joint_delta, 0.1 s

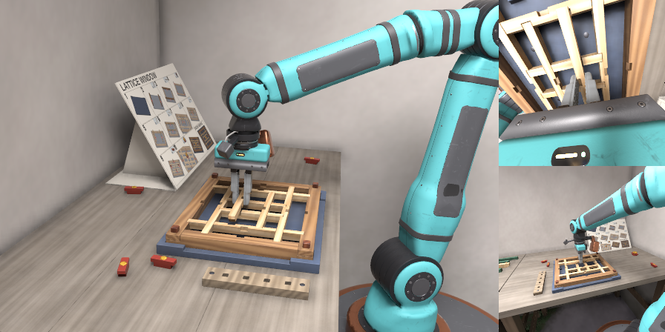R joints -15 -15 125 0 70 111, 470 111 856, 0 0 -100, 99 -11 0, 13. Camera 398 1089 1264, 5 -95 -32, -100 -7 4

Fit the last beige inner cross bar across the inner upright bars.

R500502504500495500487
